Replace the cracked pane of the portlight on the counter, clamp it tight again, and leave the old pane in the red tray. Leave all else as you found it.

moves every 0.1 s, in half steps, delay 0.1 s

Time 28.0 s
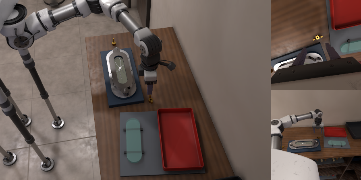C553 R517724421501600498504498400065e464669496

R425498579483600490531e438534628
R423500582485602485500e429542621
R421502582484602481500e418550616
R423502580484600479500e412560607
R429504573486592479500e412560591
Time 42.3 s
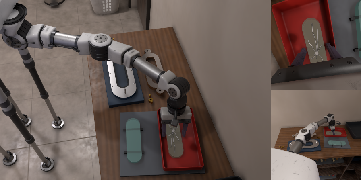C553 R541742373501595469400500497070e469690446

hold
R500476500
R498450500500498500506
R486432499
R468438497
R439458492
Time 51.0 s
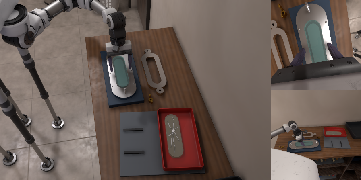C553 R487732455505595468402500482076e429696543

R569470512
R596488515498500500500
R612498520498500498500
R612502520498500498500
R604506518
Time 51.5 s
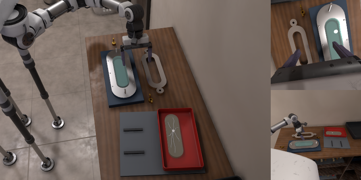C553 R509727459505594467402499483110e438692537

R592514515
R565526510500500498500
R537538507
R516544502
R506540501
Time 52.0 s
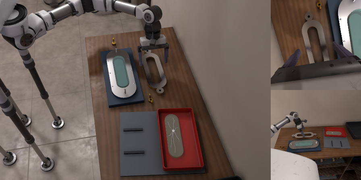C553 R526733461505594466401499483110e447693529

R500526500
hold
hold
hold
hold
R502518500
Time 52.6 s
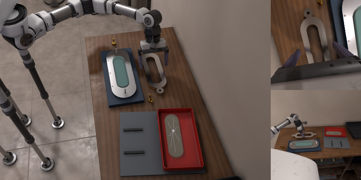C553 R526737461506594466401500483110e447696529

R502536500500498500500
R502544500
R500538500e494530501
R500524500e498520498
hold
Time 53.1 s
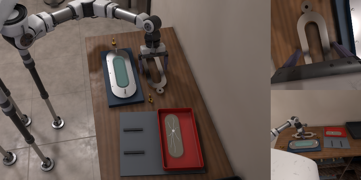C553 R526745461506594466402500482110e446700529

hold
R498500500500500500460
R500498500500500500460
R500498500500500500460
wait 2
R500500500500500500460
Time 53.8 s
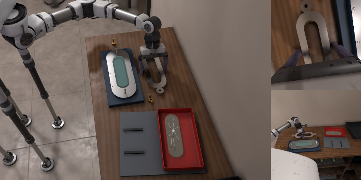C553 R526745461506594466402500482100e446701529

R500500500500500500490
R500500500500500500490
R500500500500500500490
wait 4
R500476500
R500450500
R500418500
R496402500
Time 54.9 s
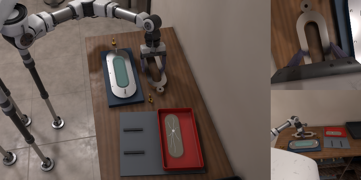C553 R526741461506594466402500482090e447699529

R484406500
R465426495
R435454490
R406476483
R386492481
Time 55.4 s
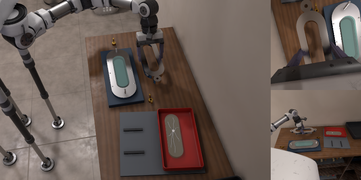C553 R519722460506594466402500482090e444689531

R380498479
R386502481
R400506483498502502500
R433514490
R465522495
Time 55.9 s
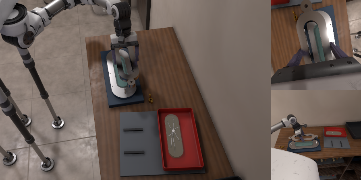C553 R491723456506594467402500482090e431691542

R490516497
hold
R500498500
hold
hold
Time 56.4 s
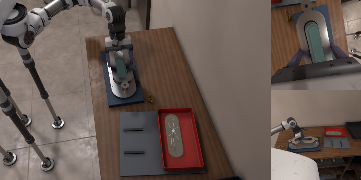C553 R487726455505594466402499483090e429693543

hold
R498506500
R498518498
R498532500
R498538500
R498536500e496530500
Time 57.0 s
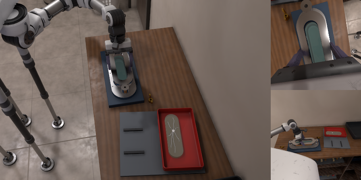C553 R487731455505594466402499482090e429695544

R500526500e496526500
R500514500e498512500
hold
hold
hold
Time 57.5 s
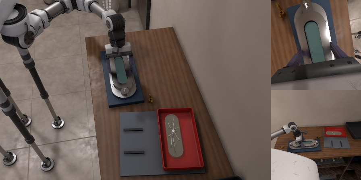C553 R486736455506594466402500482090e428700544

R500504500500500500520
hold
hold
R500502500
hold
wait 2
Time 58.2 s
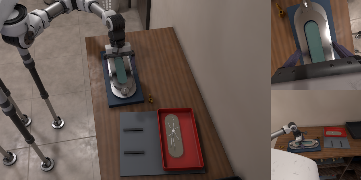C553 R486737455506594466402500482110e428700544

hold
R500478500
R502454498500502500460
R507436493502508498460
R516436482505520493460
R536454460513546487500
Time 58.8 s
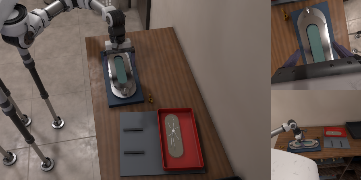C553 R487729454506594466401501485110e430695543

R555478441520570482468
R568494427524586480500
R573500423524594482500
R573500421525596484500
R573502421525598486500
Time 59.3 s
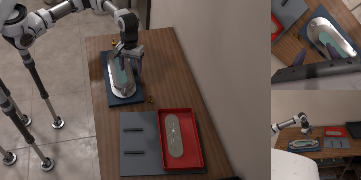C553 R501722440503598480411512545066e450686525

R573502423523596490500
R570504427522592494500
R553516443516572497500
R535530463512548499500
R521544484506524499500
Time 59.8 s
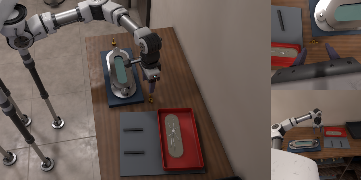C553 R517724421500600497472503596064e466680496

R509552493502510500500
R504554500
R500546500
R500528500
hold
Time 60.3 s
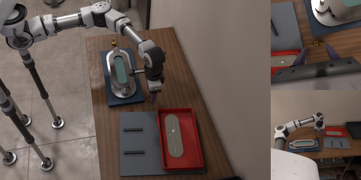C553 R520736418500600500483500598064e468685492

R500500500
hold
R500500500
hold
hold
R500520502
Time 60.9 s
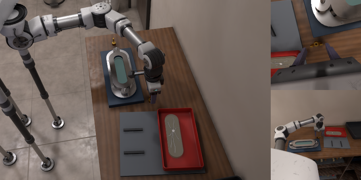C553 R520737418500600500482500598064e468686492

R502540502
R502548502
R500542502
R500526500
hold
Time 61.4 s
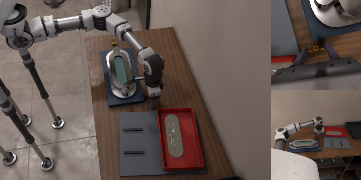C553 R520746419500600500482500598064e468690492

hold
R500500500502500500460
R500500500502500500460
R500500500500500500460
R500500502500500500460
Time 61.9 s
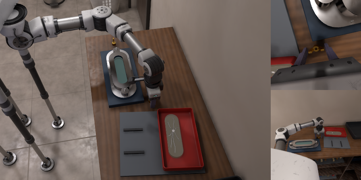C553 R521747418500600500482500598050e468690492

R498500502500500500490
R500500500500500500490
R500500500500500500490
hold
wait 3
R500474500
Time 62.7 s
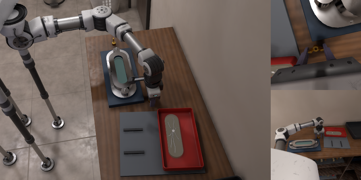C553 R520747419500600500482500598047e468690492

R500446500
R500416500e501466494
R498404500
R488406501500496500500
R472420503500488500500
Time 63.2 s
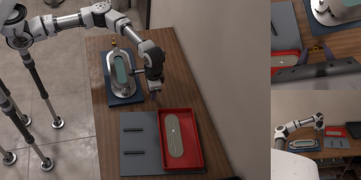C553 R520732419500600500482500598047e468684492

R439448510500476500500
R409474515500466500500
R391492518498460500500
R391500516498460502500
R419508514500470502500
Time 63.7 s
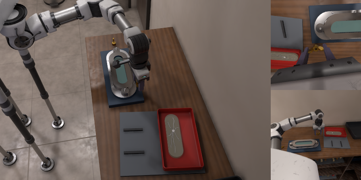C553 R503720421501600500461500592047e464677501

R452514506500482502500
R480514502
hold
hold
hold
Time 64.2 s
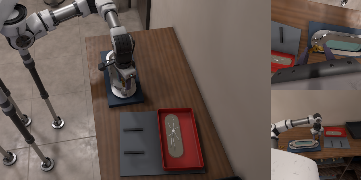C553 R492722423500600500448500585047e461678507

hold
R500518502500498502500
R500534502
R502538502
R502528500
R500524500
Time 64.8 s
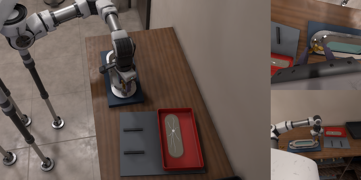C553 R492727423500600500447500585047e461680507

R500520500
R500512500
hold
hold
R500504500500530500500
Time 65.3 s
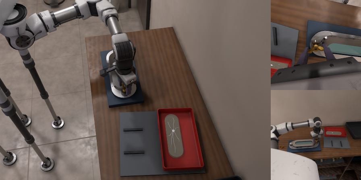C553 R492731423500600500447500585047e461682508

R500504500500562500500
R498504500500578500500
R498504500500574500500
R498500500500550500500
R498496500
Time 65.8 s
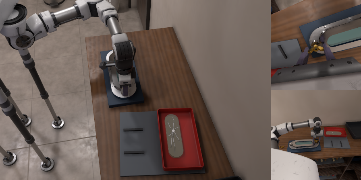C553 R492731423500600500495500600047e462683508

R498494500
hold
hold
R498494500500502500515
hold
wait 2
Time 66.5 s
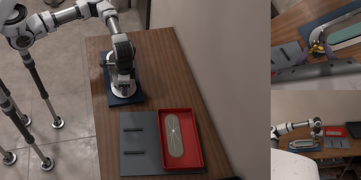C553 R492730423500600500500500600059e462683508

hold
hold
R492498499
R475490494
R470488485
R485490471e510504481
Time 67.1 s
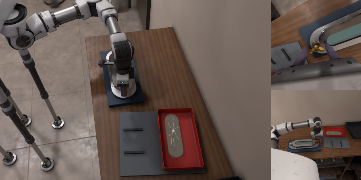C553 R490729423500600500500500600062e461683508

R512496475500494500500e512504477
R540500494500486500500
R558500499500480500500
R565500482500478500500
R542502458500478500500
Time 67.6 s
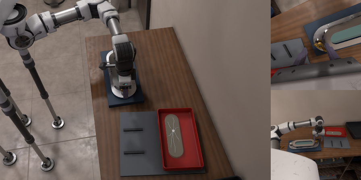C553 R494728419500600500492500600062e464682503

R507502445500478498500
R475500452498478498500
R453498472498478498500
R448498503500478500500
R455500534500478500500
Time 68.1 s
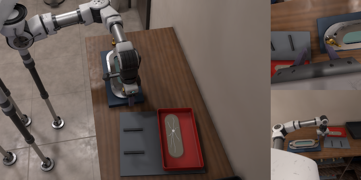C553 R495728409500600500472500596062e467681495

R481500556500476502500
R514502561500476502500
R547502548500476502500
R567502526500478500500
R566500494500478500500
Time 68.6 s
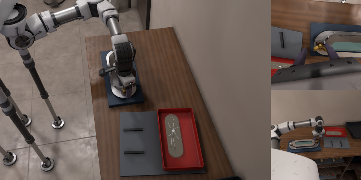C553 R493728420500600500454500589062e463681504

R547500461500478500500
R515500446502478500500
R483500447500478498500
R459500466500478498500
R443500493498478500500
